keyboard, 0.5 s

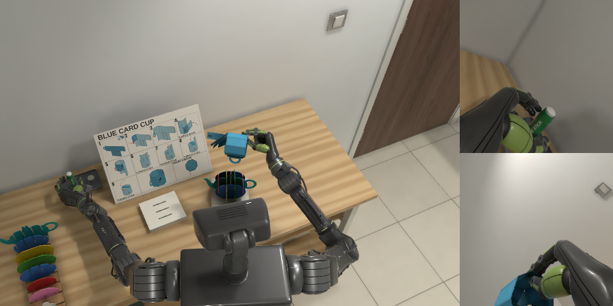R 94 1267 1075, -94 -7 32, 32 -35 88, 0, tips 15 41 124, 23 49 125, 7 51 125, -10 43 56, -22 42 51. L -580 1583 1093, -16 28 95, 99 6 15, 44, tips 15 -18 124, 24 -76 126, 7 -76 126, -10 -41 62, -22 -39 58. Base. Camera 1643, 3 79 62, 100 -3 0

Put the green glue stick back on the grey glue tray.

L> d7 r22 s36 z20 thumb 0 10 0 index 0 -10 0 middle 0 -10 0 ring 0 0 3
